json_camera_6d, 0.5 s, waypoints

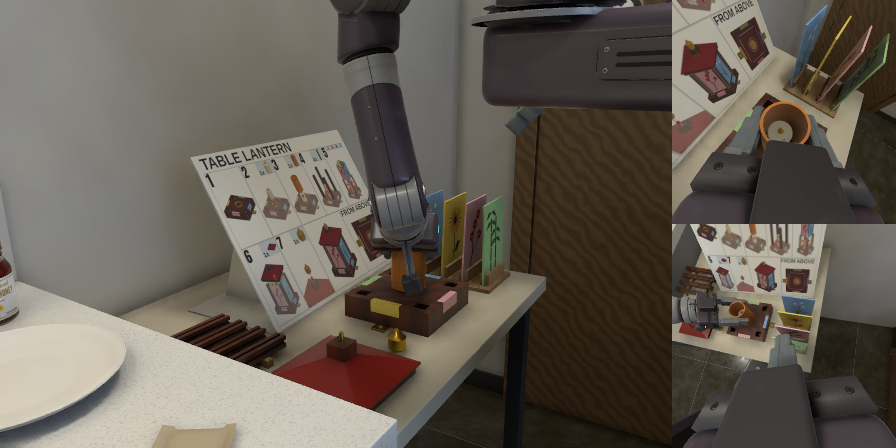R 306 -167 966, -63 69 36, 26 -25 93, 0. L 119 42 925, 18 31 93, 98 2 -20, 59. Base. Camera 387, -3 -97 -26
{"right": {"position": [0.306, -0.167, 0.966], "rotation": [-0.737, -0.675, 0.019, 0.255, -0.253, 0.933], "gripper": 0.000}, "left": {"position": [0.119, 0.042, 0.925], "rotation": [0.080, -0.950, 0.302, 0.980, 0.020, -0.197], "gripper": 0.059}, "base": [0.000, 0.000, 0.000]}

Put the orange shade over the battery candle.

{"right": {"position": [0.306, -0.167, 0.966], "rotation": [-0.737, -0.675, 0.018, 0.255, -0.254, 0.933], "gripper": 0.000}, "left": {"position": [0.120, 0.047, 0.927], "rotation": [0.087, -0.950, 0.301, 0.979, 0.025, -0.203], "gripper": 0.055}, "base": [0.000, 0.000, 0.000]}
